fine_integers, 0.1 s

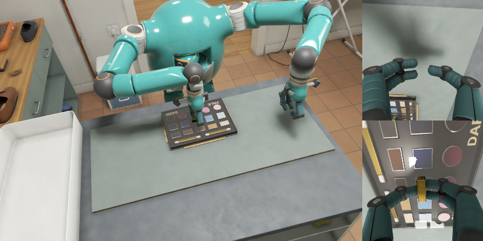R 438 -61 33, 0 0 -100, -100 -1 0, 8, tips 0 -14 130, 12 11 131, -12 11 131. L 553 257 88, 0 0 -100, 100 -1 0, 17, tips 0 18 129, 12 -17 130, -12 -16 130. Base. Camera 1187 -213 877, -67 8 -74, 22 97 -10
43792,-6141,3312,-22269,22140,-25,835,0,-1437,12964,1151,1104,13081,-1152,1114,13063,55301,25710,8768,-22264,-22137,78,1701,0,1780,12926,1152,-1652,13042,-1151,-1609,13049,0,0,0

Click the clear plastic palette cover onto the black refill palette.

43695,-6169,3101,-22276,22141,-17,1306,0,-1751,12964,1151,1378,13078,-1151,1391,13071,55248,25711,8732,-22264,-22133,81,1661,0,1705,12933,1152,-1664,13035,-1151,-1621,13042,-11,20,1
